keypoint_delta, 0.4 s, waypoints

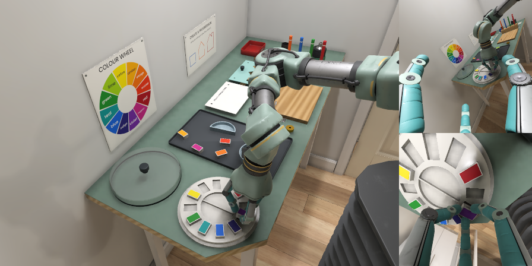R 73 621 410, -16 98 -8, 87 10 -48, 21, tips 0 -18 145, 17 10 146, -15 9 146. L 51 409 122, -23 7 97, 97 4 23, 142, tips 0 82 147, 71 -41 147, -71 -41 147. Base. Camera 1460, -4 66 75, 100 6 0

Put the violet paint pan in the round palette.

R504505500513502494487499508t500504499i488498495m513496494 L500500500500500500500500500 B500500500
